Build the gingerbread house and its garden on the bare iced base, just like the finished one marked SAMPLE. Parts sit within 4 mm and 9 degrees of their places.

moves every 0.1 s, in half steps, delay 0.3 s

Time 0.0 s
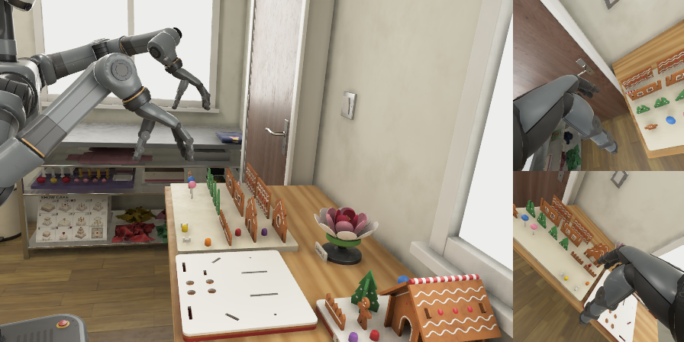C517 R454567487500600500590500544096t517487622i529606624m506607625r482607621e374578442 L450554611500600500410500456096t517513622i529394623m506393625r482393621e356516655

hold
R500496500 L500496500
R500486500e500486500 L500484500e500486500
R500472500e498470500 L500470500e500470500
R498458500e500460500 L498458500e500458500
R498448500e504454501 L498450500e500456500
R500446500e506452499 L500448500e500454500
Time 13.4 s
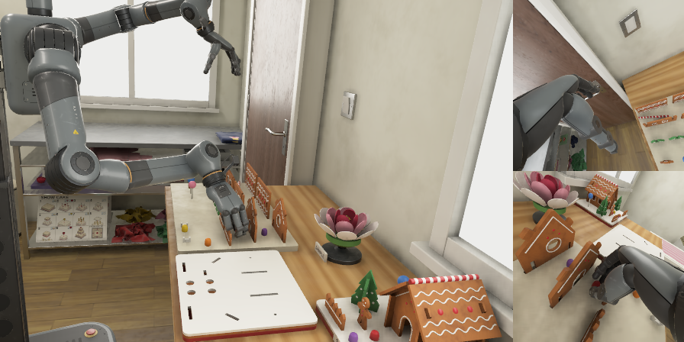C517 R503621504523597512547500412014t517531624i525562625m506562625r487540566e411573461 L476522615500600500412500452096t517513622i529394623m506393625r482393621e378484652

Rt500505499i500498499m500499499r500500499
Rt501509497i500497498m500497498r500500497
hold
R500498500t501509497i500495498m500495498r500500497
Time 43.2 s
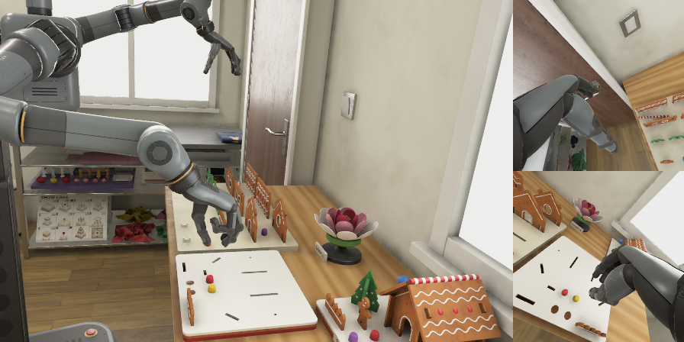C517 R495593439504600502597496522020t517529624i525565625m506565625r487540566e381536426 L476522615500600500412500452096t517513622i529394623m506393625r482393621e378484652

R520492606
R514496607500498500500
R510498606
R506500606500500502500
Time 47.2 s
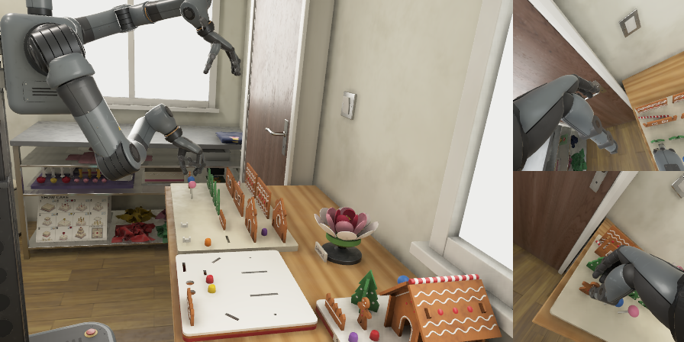C517 R454612596501600500597500523017t517530624i525563625m506564625r487540566e423576501 L476522615500600500412500452096t517513622i529394623m506393625r482393621e378484652

R500506500t500505500i499493500m500494500
R498502500t500501500i500497499m500494500
Rt501503499i500496498m500499499
Rt501508497i500494497m500498498r500500499
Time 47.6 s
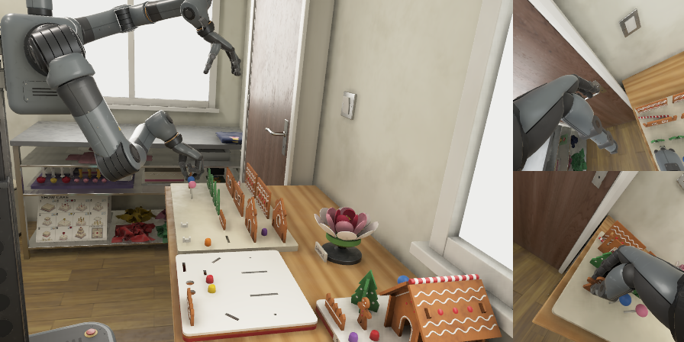C517 R454616596501600500597499523004t517536624i524556626m506557625r487540566e423576500 L476522616500600500412500452096t517513622i529394623m506393625r482393621e378484652

Rt502514496i500496498m500498498r500500497
Rt502515495i500496498m500497498
R500498500i500496498r500500497
R500490500t502513496i500496498r500500497
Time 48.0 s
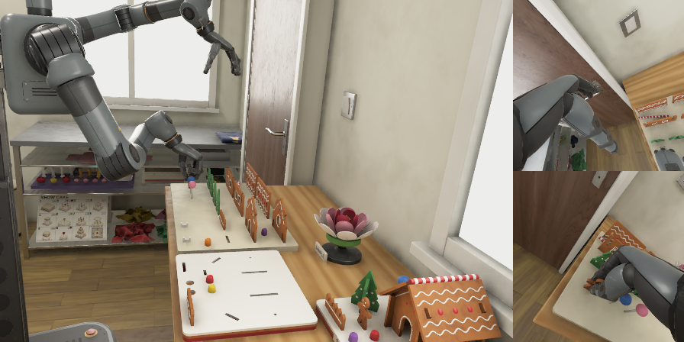C517 R454616596501600500597499523003t516534624i524552625m506555624r487540566e423576500 L475522615500600500412500452096t517513622i529394623m506393625r482393621e378484652

R500480500i500496498
R502464498i500496498r500500497
R505450495500498500500
R516432486i500496498r500501497
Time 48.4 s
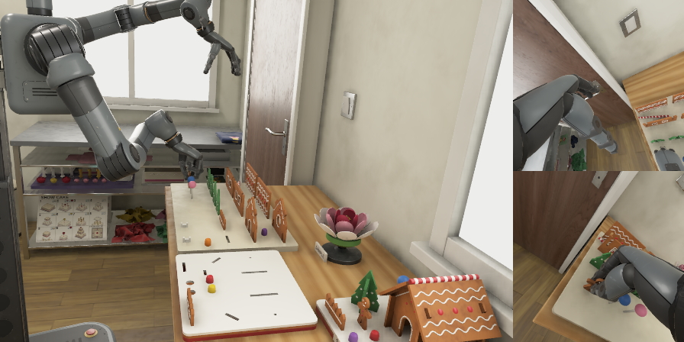C517 R454615596500600500597500523001t516535624i524552625m506554624r487540562e423576500 L476522616500600500412500452096t517513622i529394623m506393625r482393621e378484652

R530422474
R548426458e529484476
R560438445498498500500r500501498
R567454434
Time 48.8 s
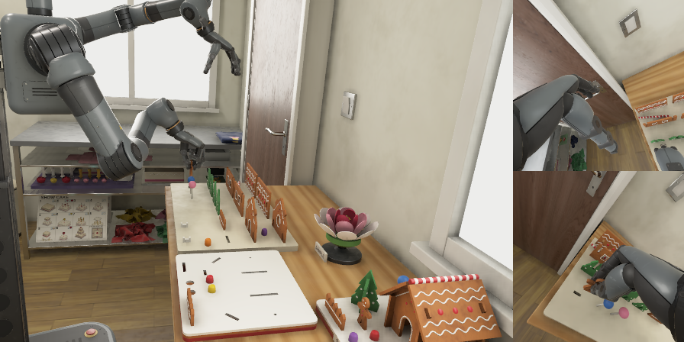C517 R457603594500600500597500524002t516535624i524552625m506555624r487541559e425576500 L475522616500600500412500452096t517513622i529394623m506393625r482393621e378484652

R568468428
R567478422500498500500
R563486420e505482430
R562492417e502480428
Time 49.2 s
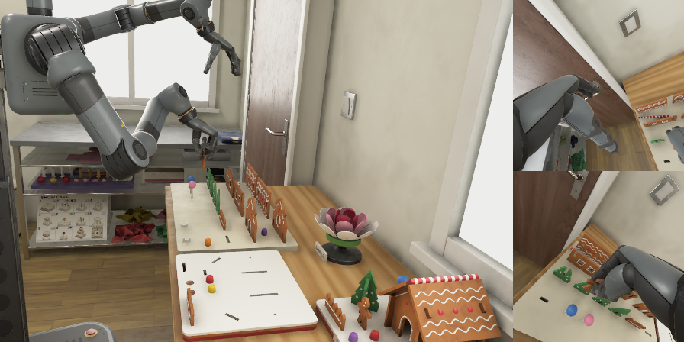C517 R470590581500600499597500525002t516535624i524552625m506555624r487542556e430572492 L476522616500600500412500452096t517513622i529394623m506393625r482393621e378484652

R560498413
R554502410
R549506408
R543510405500498500500
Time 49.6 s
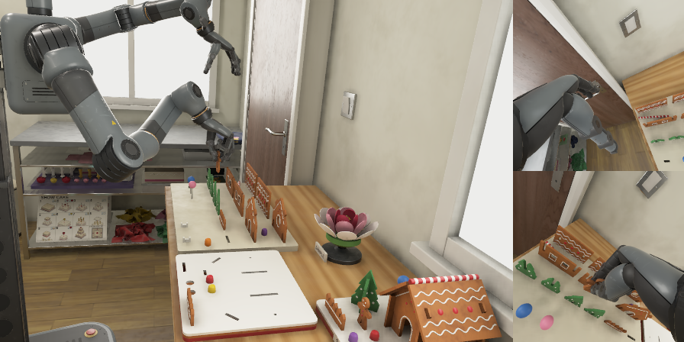C517 R484588563500600500597500526002t516535624i524552625m506555624r487542556e431569477 L476522615500600500412500452096t517513622i529394623m506393625r482393621e378484652

R537512404
R531514401
R527516401500500498500e461472432
R522518400500498498500
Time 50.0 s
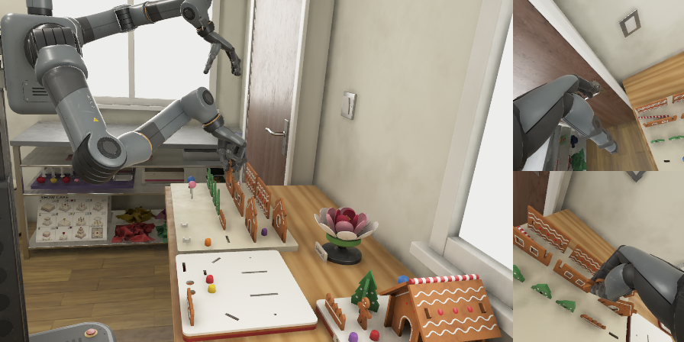C517 R494589542500600500596500527002t516535624i524552625m506555624r487542556e426565462 L476522616500600500412500452096t517513622i529394623m506393625r482393621e378484652

R516518397
R510518396
R506520398498500500500
R499520399
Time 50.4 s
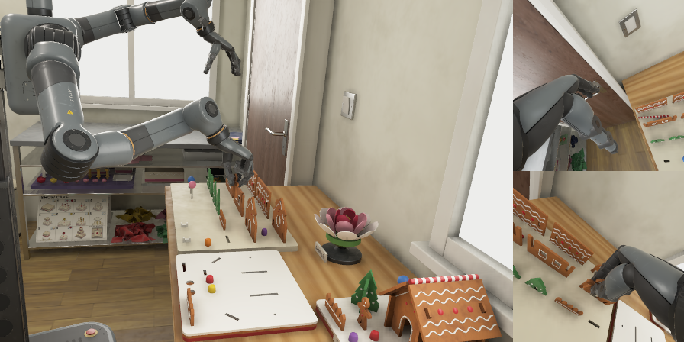C517 R499592523501600500596499528002t516535624i524552625m506555624r487542556e417559447 L476522615500600500412500452096t517513622i529394623m506393625r482393621e378484652

R493520398500498500500
R490520398
R486520397
R479520398
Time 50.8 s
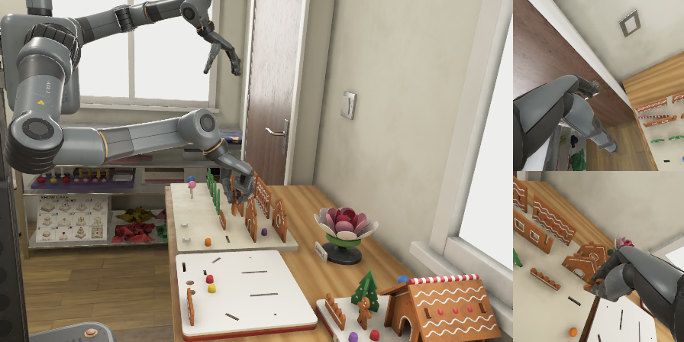C517 R500597497501600500596499529002t516535624i524552625m506555624r487542556e405553437 L476522615500600500412500452096t517513622i529394623m506393625r482393621e378484652

R475520400t503514496i500497498r500501500
R473522402498498502500
R470522407
R474522424
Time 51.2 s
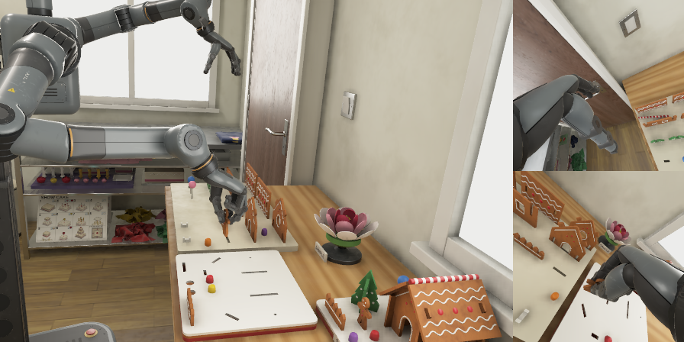C517 R496601474501600500596499530002t516535624i524552625m506555624r486542556e392546430 L476522615500600500412500452096t517513622i529394623m506393625r482393621e378484652

R479520443500500500500
R488518468
R495518489
R498516498
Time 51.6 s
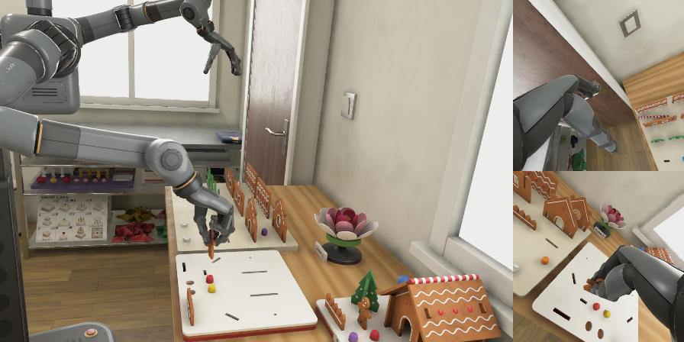C517 R490605457501600499595499530001t516535624i524552625m506555624r486543556e382540427 L475522615500600500412500452096t517513622i529394623m506393625r482393621e378484652

R500512500
hold
hold
hold
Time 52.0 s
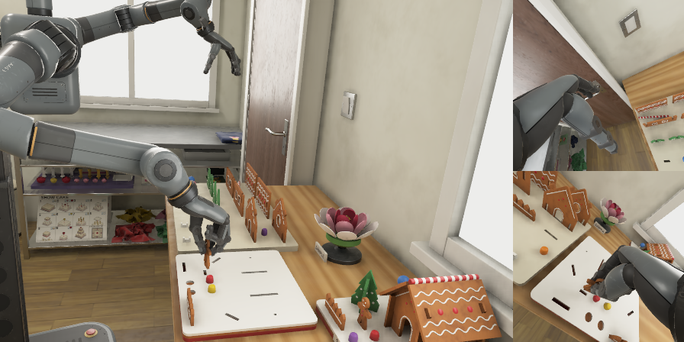C517 R488609453501600499595500531001t516535624i524552625m506555624r486543556e381539427 L476522615500600500412500452096t517513622i529394623m506393625r482393621e378484652

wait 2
R500500500500502500500
R500502500502508502500
R500504500502514502500
R498506500502514502500
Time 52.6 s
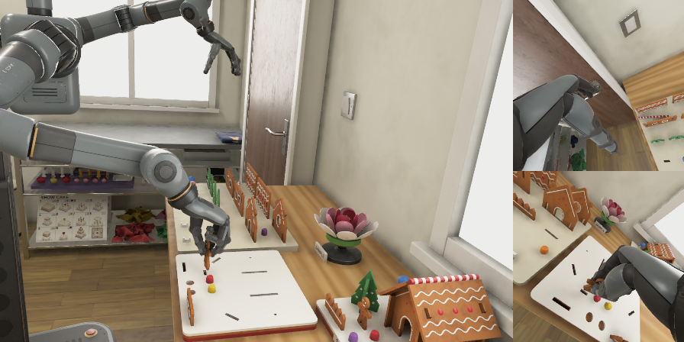C517 R488610453501600499595500531001t516535624i524552625m506555624r486543556e381540427 L476522615500600500412500452096t517513622i529394623m506393625r482393621e378484652

R498506500502514502500
R500504500501514504500
R500506500499510504500
R500508500
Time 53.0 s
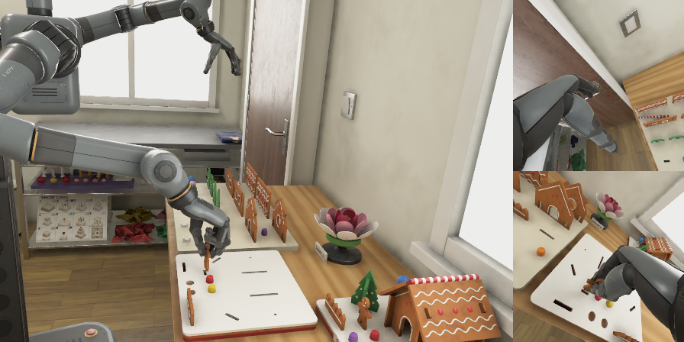C517 R488611453499600500597501523001t516535624i524552625m506555624r486543556e380543428 L476522615500600500412500452096t517513622i529394623m506393625r482393621e378484652

R498508500
R498508500
R500508500
R500508500
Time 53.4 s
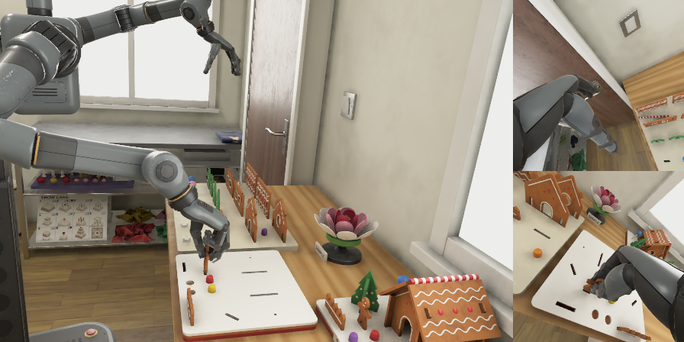C517 R488612453497600501599503515001t516535624i524552625m506555624r486543556e380545430 L476522615500600500412500452096t517513622i529394623m506393625r482393621e378484652

R500508500
R500508500t504514495i500497498m500497499
R500506500
hold
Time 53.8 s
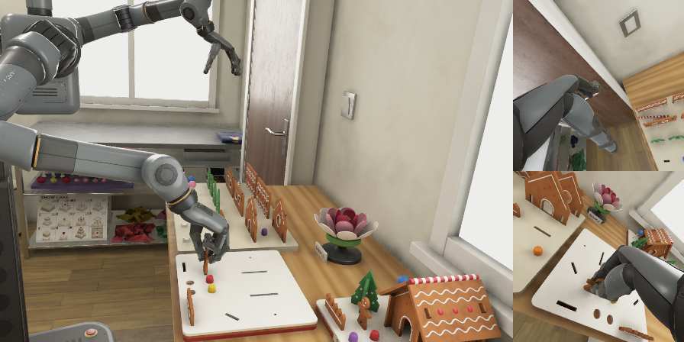C517 R488614453497600501599503516001t516535624i524552625m506555624r486543556e380546430 L475522615500600500412500452096t517513622i529394623m506393625r482393621e378484652

hold
Rt503511497i500498499m500498499
R500498500t501504499i500499500m500499500
Rt500499500i500501500m500501500
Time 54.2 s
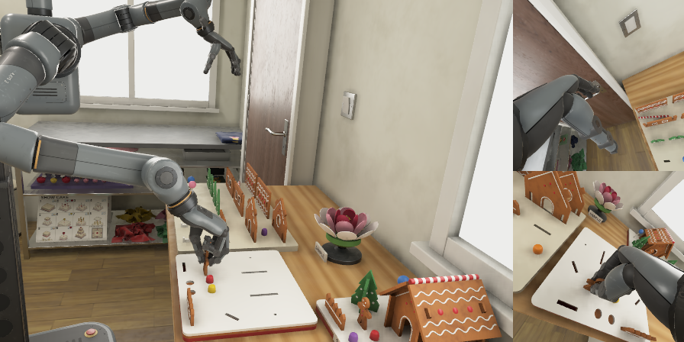C517 R488615453497600501599503516001t517535624i524552625m506555624r486543556e380547431 L475522615500600500412500452096t517513622i529394623m506393625r482393621e378484652

R500498500t500499500i500501501m500502500
Rt500498500i500502501m500502500
R500498500t500498500i500503501m500503500
Rt500495500i501506500m500506500r500499502
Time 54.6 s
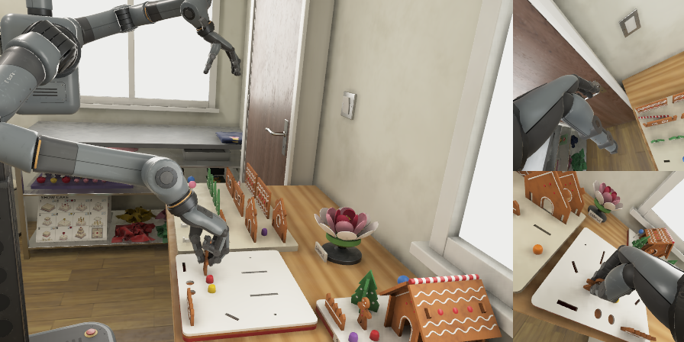C517 R488615453497600501599503516004t516533624i524552625m506555624r486543556e380546430 L476522615500600500412500452096t517513622i529394623m506393625r482393621e378484652

Rt500493499i501513499m500508500r500499505
Rt500496500i501512500r500499505
Rt500499500i501507499r500499505
R500498500r500499505
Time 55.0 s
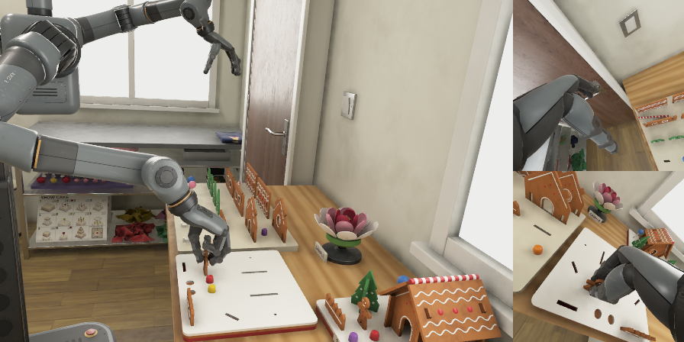C517 R488615453497600501599503516012t516530624i524556626m506560624r486542557e380546430 L475522615500600500412500452096t517513622i529394623m506393625r482393621e378484652

R500486500i500499499r500499504
R500470502r500499503
R501448504t500501500
R505428511
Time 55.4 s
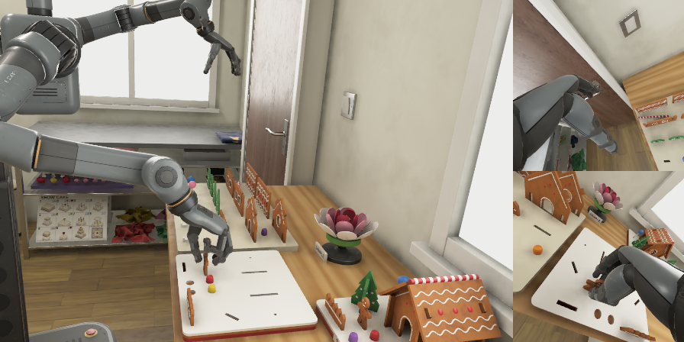C517 R488614453497600501599503516021t516528624i525566625m506565624r487541564e380546430 L476522615500600500412500452096t517513622i529394623m506393625r482393621e378484652

R512416528
R520416549500498500500
R529432570e547488494
R535454587500498498500e563498500
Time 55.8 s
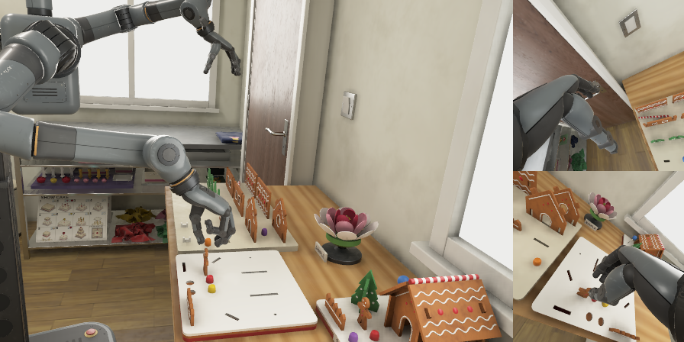C517 R489602455497600501599502516020t516528624i525565625m506565624r487540566e380542428 L475522615500600500412500452096t517513622i529394623m506393625r482393621e378484652

R535476598500498498500
R533492603500498500500
R528502605500498500500
R522508606500498498500
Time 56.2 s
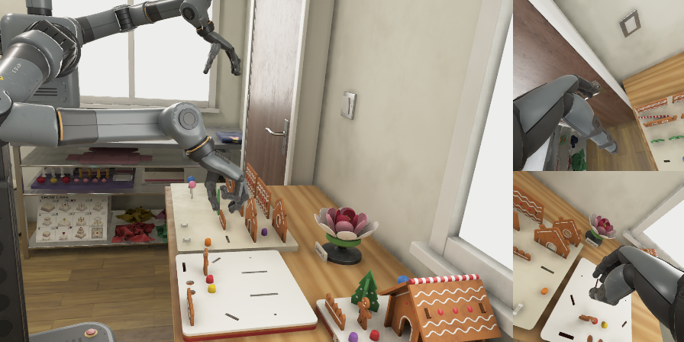C517 R495589468498600501599502517020t516528624i525565625m506565624r487540566e389540427 L475522615500600500412500452096t517513622i529394623m506393625r482393621e378484652

R516510607500498498500
R510510608
R504510607502498498500
R498510609502496498500
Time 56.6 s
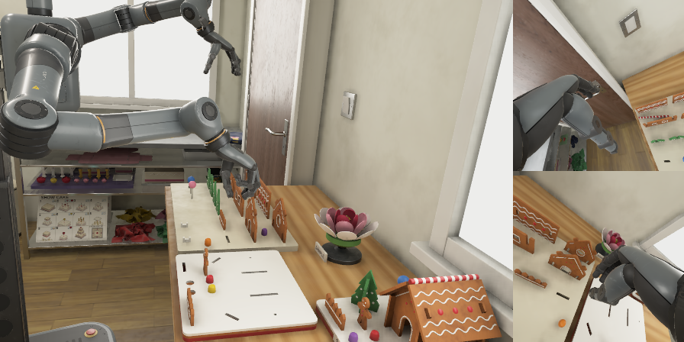C517 R501589491498600500598501518020t516529624i525565625m506565624r487540566e406544432 L476522615500600500412500452096t517513622i529394623m506393625r482393621e378484652

R490510608
R486510607500498500500
R480510604
R472510603500498498500
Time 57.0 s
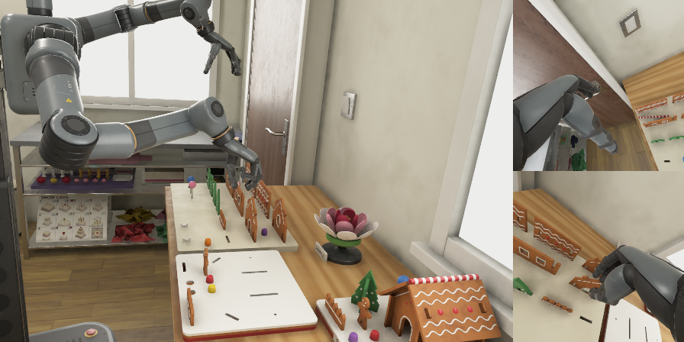C517 R503592515499600501598501520020t516529624i525565625m506565624r487540566e419552442 L476522615500600500412500452096t517513622i529394623m506393625r482393621e378484652

R466510604500496498500e530528565
R462510602e527524568
R457508597
R451510596500498500500
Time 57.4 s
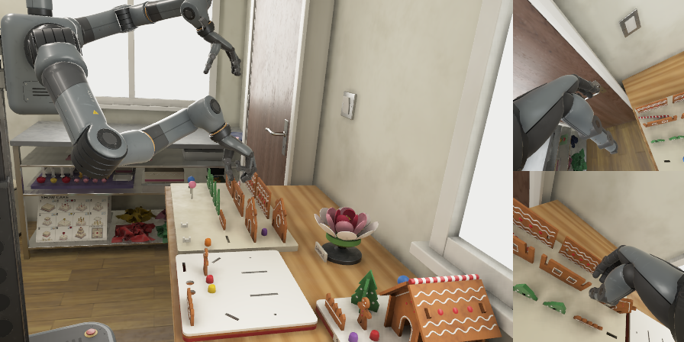C517 R498594542500600500598500521020t516529624i525565625m506565624r487540566e428560456 L476522615500600500412500452096t517513622i529394623m506393625r482393621e378484652

R447512594
R444514589500498498500
R445516579e502516561
R453518566500498500500
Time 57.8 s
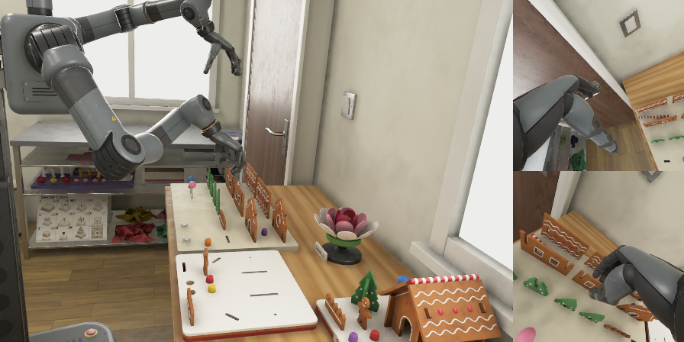C517 R490596561500600500597500522020t516529624i525565625m506565624r487540566e433565472 L476522615500600500412500452096t517513622i529394623m506393625r482393621e378484652

R468518544
R480516526
R491512509
hold
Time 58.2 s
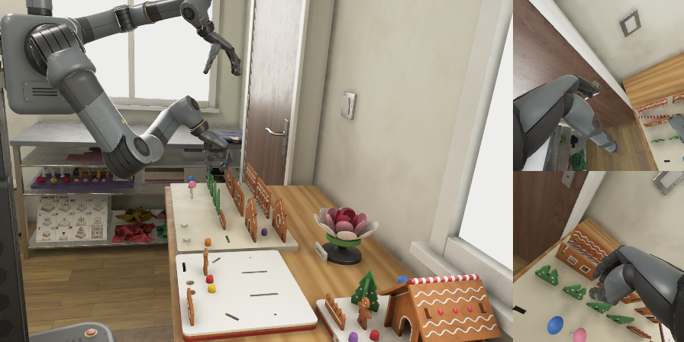C517 R479600579501600499597500524020t516529624i525565625m506565624r487540566e434569486 L475522616500600500412500452096t517513622i529394623m506393625r482393621e378484652

hold
hold
hold
R498510500
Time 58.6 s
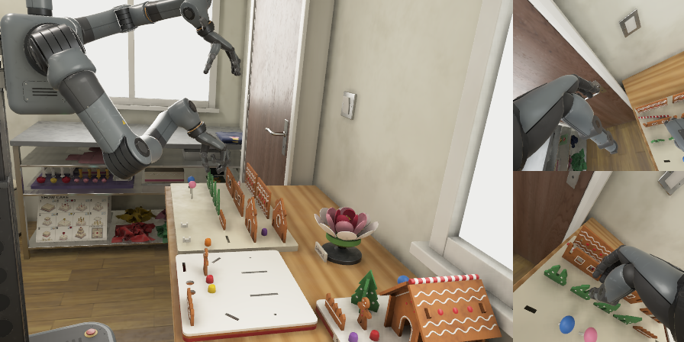C517 R476602582500600499597500524020t516529624i525565625m506565624r487540566e433570489 L476522615500600500412500452096t517513622i529394623m506393625r482393621e378484652

R498522500t500504500i500497500m500498500
R498534500t500506500i500495500m500496500
R498540500502500500500t500506500i500495500m500496500
R500534500t500506500i499495500m500495500
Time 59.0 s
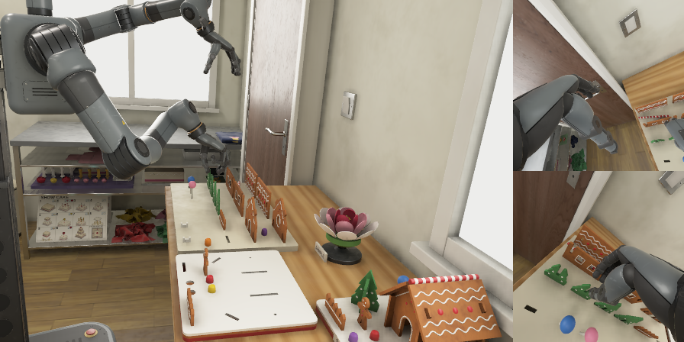C517 R476604582500600500597500524020t516529624i525565625m506565624r487540566e432570489 L476522616500600500412500452096t517513622i529394623m506393625r482393621e378484652

R500522500t500505500i499495500m500495500
R498510500t500506500i499494500m500495500
Rt500506500i499494500m500495500
Rt501502499i500498499m500499500
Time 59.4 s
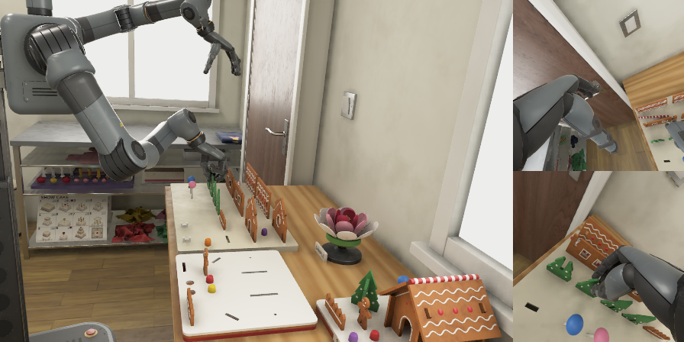C517 R476611582500600500597500524009t516535624i525560625m506561624r487540566e430572488 L476522615500600500412500452096t517513622i529394623m506393625r482393621e378484652

R500502498t501506497i500497498m500499499
Rt502511496i500496498m500498498r500500498
Rt502513496i500494498m500496498r500500497
R500498500t502511496
